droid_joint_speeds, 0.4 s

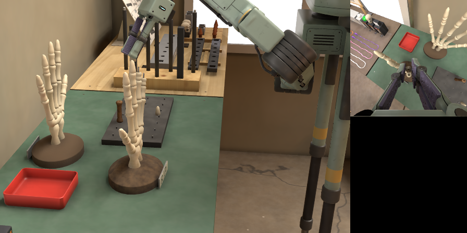R joints -86 111 52 105 90 106 -51, 650 262 1135, 41 37 -83, 51 -85 -12, 14. Torso joints 589. Base. Camera 386 1456 1491, 12 -91 -40, -99 -14 1

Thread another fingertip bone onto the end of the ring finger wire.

[-0.06, -0.05, -0.03, 0.15, -0.02, 0.01, -0.08, 0.94, 0.000, 0.000, 0.000, 0.000]
